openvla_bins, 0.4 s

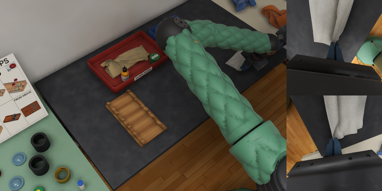R 677 -241 1492, -18 39 90, -60 -77 21, 3. L 482 -133 1412, -18 38 91, 60 77 -21, 3. Base. Camera 1091, 0 -59 -81

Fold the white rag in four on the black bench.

131 134 131 131 127 130 8 131 134 131 130 128 129 8 128 128 128
